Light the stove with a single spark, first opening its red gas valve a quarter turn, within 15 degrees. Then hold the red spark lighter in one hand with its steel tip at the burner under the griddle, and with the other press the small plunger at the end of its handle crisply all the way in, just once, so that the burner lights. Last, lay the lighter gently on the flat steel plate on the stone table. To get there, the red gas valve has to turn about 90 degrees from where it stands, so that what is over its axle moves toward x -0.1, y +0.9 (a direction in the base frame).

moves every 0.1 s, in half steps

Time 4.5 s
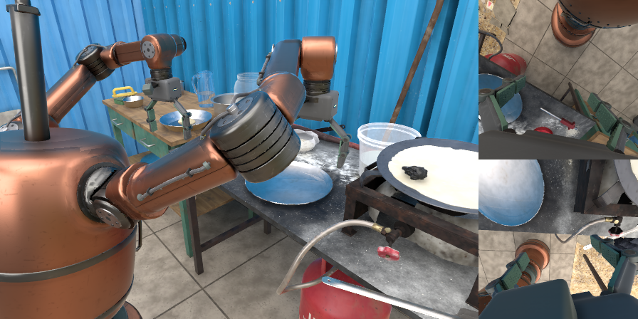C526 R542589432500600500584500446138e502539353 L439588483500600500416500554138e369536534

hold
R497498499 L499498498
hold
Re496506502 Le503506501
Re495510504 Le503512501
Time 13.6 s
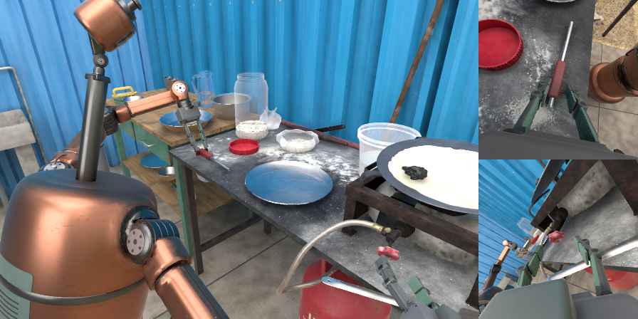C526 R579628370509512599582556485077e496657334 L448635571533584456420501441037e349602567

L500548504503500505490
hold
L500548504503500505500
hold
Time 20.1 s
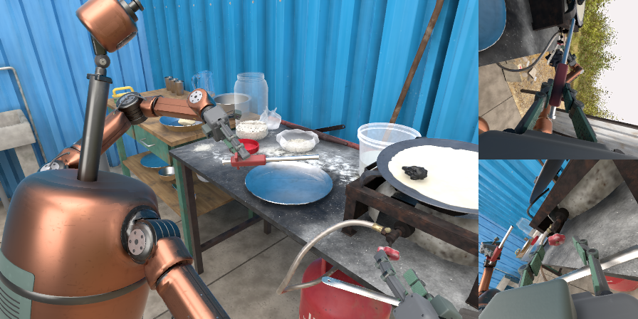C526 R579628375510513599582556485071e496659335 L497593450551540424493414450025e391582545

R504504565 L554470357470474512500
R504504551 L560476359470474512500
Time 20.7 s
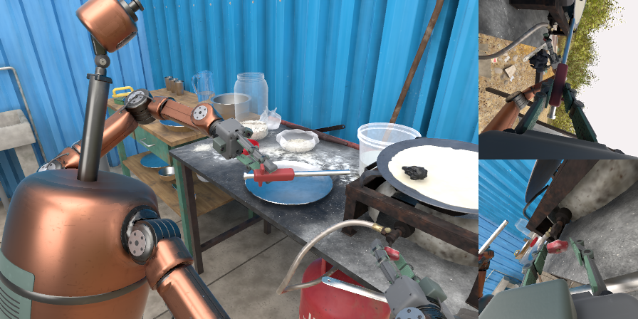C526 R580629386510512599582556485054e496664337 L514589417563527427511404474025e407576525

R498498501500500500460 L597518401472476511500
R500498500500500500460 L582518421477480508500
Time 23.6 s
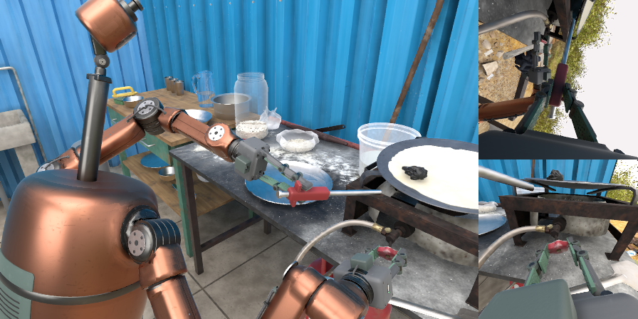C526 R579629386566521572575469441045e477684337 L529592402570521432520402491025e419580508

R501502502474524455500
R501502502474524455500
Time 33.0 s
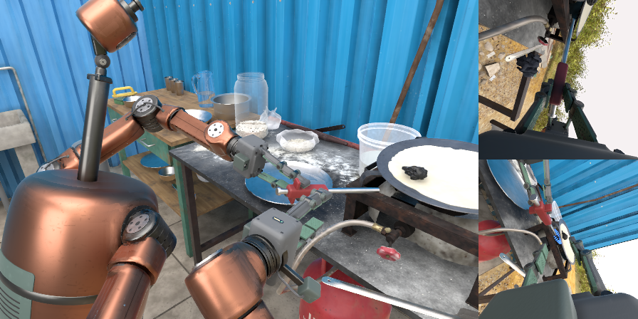C526 R532585370563514576517402504059e427636308 L526592405570523433520403487026e418578509

L385492583527504505500
L389494603529504506500
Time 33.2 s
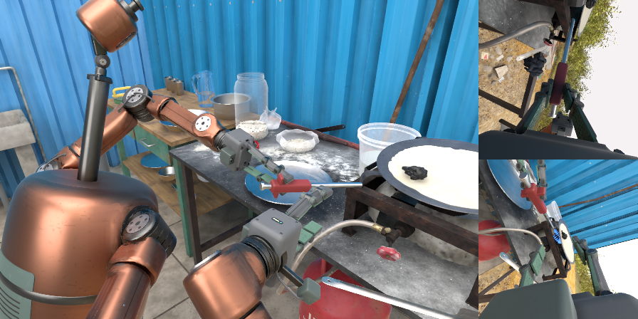C526 R532585369563514576517402504069e427635308 L518591411570528434521404481025e410570514

L397496610534504506500
L408502614537504507500
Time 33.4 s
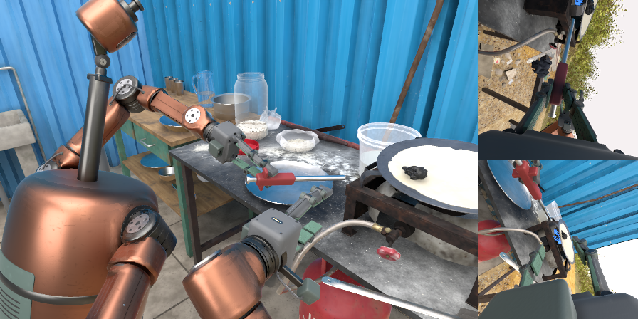C526 R531585369563514576517402504069e427635308 L512591417569533435522406475025e401563519

L430514615542504509500
L456526614545504510500
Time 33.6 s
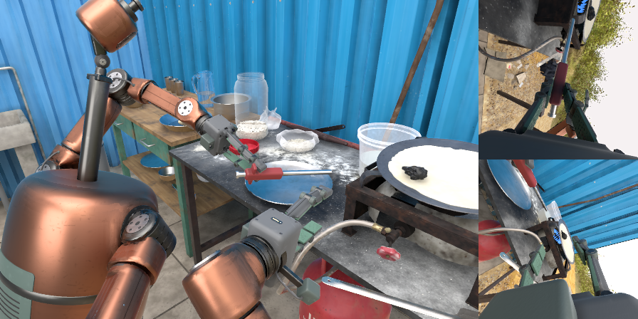C526 R531585369563514576517402504069e427635308 L505591426568540438523409466025e392557522

L485540613549504510500
L504550611553504510500
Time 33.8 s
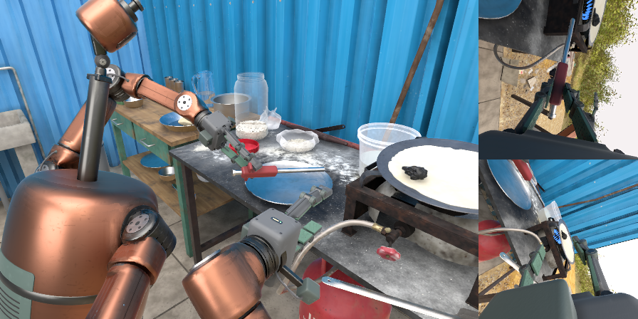C526 R531585369563514576517402504069e427635308 L503595436566551444525416453025e387553522

L515554612555504509500
L519556610555506509500e502482471
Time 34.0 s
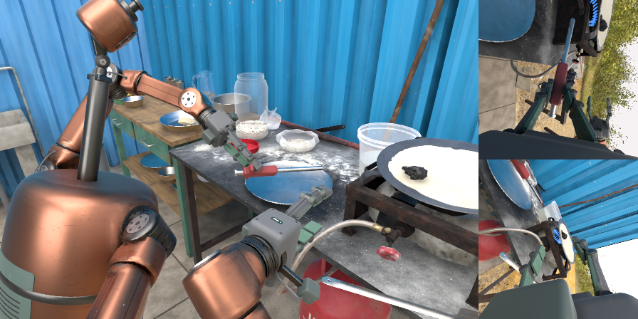C526 R531585369563514576517402504069e427635308 L504599444564560451526424441025e386550520

L521556610555504509500e513496481
L523558611555504509500e524510489
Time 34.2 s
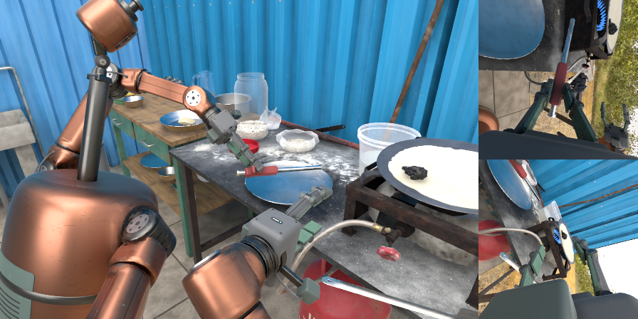C526 R531585369563514576517402504069e427635308 L505602450562566457526431433025e386550518

L528560611554504507500e534522497
L531564612554504507500e541532503
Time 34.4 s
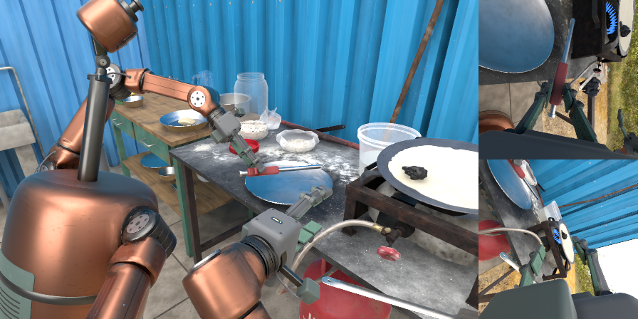C526 R531585369563514576517402504069e427635308 L508608461559574468527444421025e388551518

L535566612554504507500e547534500
L540568612554502507500
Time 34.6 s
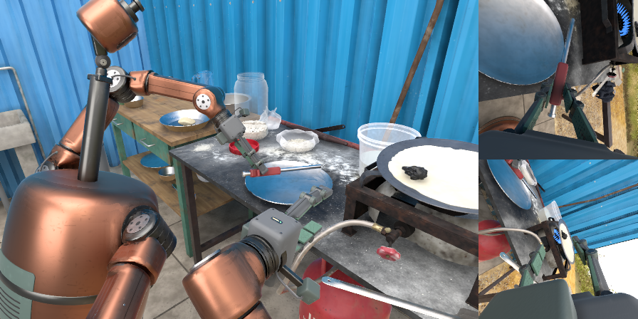C526 R531585369563514576517402504069e427635308 L510613469557579478527456414025e391554518

L541568611554502507500
L541568611554504507500
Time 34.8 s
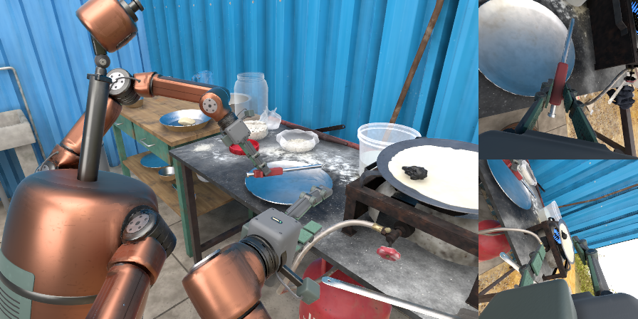C526 R531585369563514576517402504069e427635308 L514618477556582489527469409025e395555517

L539568606553504508500
L536564600550504507500
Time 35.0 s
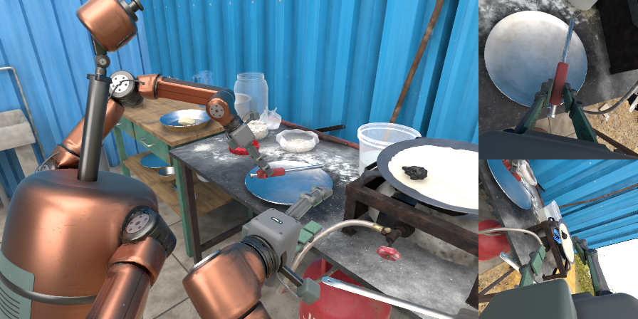C526 R531585369563514576517402504069e427635308 L516622484554584497527479406025e398557515

L530552583543502506500
L525538561532502503500
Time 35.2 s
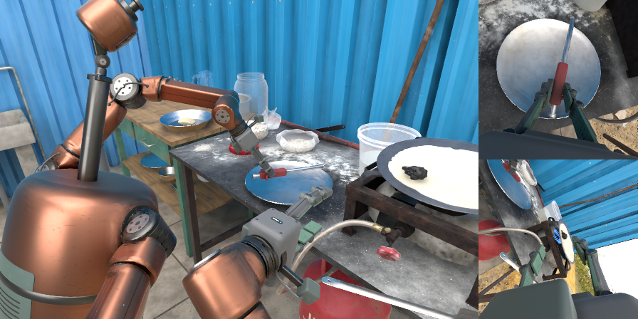C526 R531585369563514576517402504069e427635308 L519627491552585507526491404025e401558512

L513522538521502501500
hold
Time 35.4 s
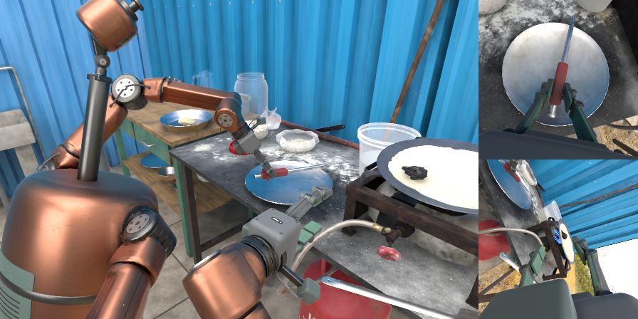C526 R531585369563514576517402504069e427635308 L520629495552585513526499403025e403559510

hold
hold
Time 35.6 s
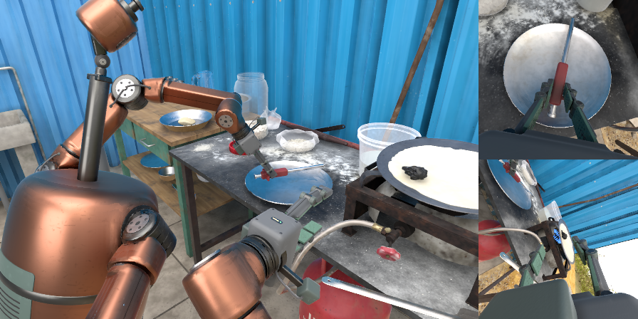C526 R531585369563514576517402504069e427635308 L520630496552585514526500403025e403559510

hold
L499508498
L497518495
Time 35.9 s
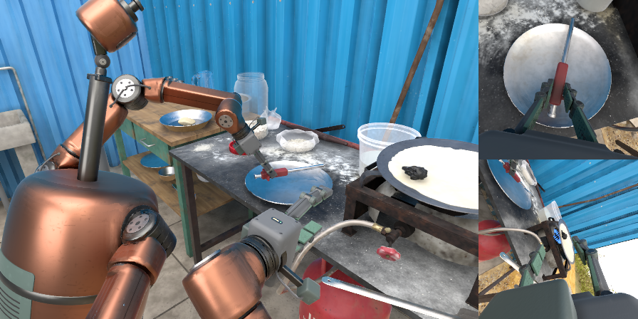C526 R531585369563514576517402504069e427635308 L520630496552585514526500403025e403559510

L496534491
L494542492
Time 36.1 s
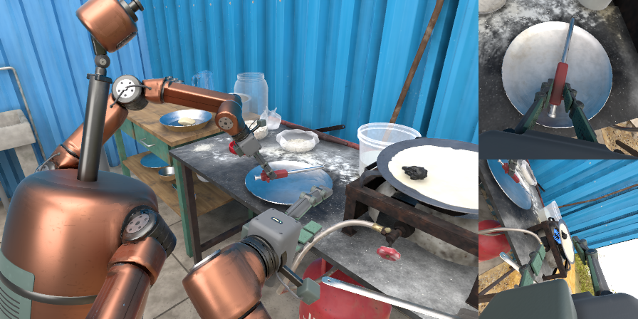C526 R531585369563514576517402504069e427635308 L520632495551585514526500403025e404559510

L495542494
L496536495
